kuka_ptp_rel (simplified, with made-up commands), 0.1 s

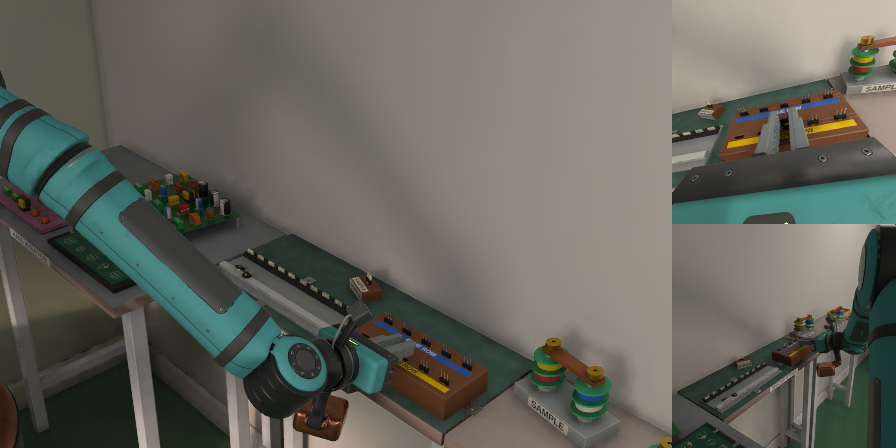R joints 15 31 98 94 60 53, 976 -50 67, 64 72 -27, 75 -66 0, 14. Base. Camera 960 -1019 764, -7 88 -46, 100 8 1

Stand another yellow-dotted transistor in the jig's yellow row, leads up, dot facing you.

PTP_REL {A1 -0.03, A2 -0.04, A3 0.08, A4 0.04, A5 -0.02, A6 -0.04}
GRIP(9.4)
